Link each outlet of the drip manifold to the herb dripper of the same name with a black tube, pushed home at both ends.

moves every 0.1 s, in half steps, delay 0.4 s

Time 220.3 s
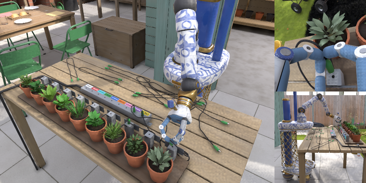C536 R530647376461547421462570560002t500498633i511507633m490506631e551551472

R501510502
R502510499
R500508497
R502506499
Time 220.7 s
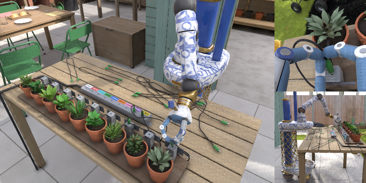C536 R530649376461547421461570560002t500498633i511507633m490506631e551551472

R502506499
R502508499
R500500500t500504497i495496496m503498498
Rt500505497i494496496
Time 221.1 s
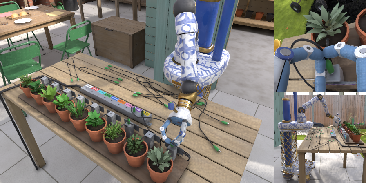C536 R531651376461547421462570560002t500497633i511507633m490506631e550553470

hold
hold
hold
hold
